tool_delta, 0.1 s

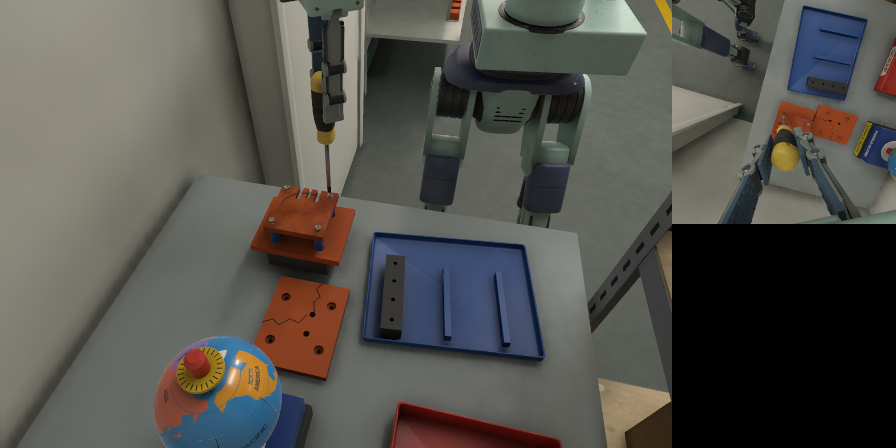R -20 316 497, -1 100 0, 31 0 -95, 32. Base. Camera 589, -2 75 66, 100 3 0

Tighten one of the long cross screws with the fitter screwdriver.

R501498500499500445491 B500500500
